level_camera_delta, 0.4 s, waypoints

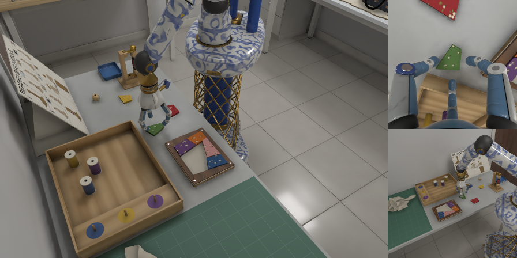R -147 761 817, 1 100 1, 42 1 -91, 60, tips 0 -38 147, 33 19 147, -33 19 147. Base. Camera 808, 0 70 71, 100 0 0

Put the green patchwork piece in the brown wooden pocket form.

R501534499500499500499i500500500m500499500 B500500500
